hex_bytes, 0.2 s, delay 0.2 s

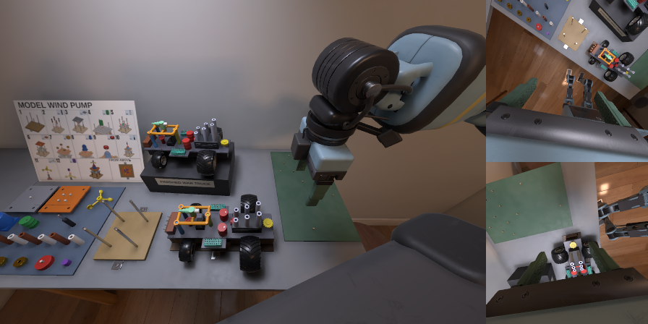R 131 283 225, 0 100 0, 0 0 -100, 80. L -298 72 80, 0 100 0, 94 0 34, 110. Base. Head -20 45. Camera 536, 0 71 71, 100 0 0

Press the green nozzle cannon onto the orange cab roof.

done
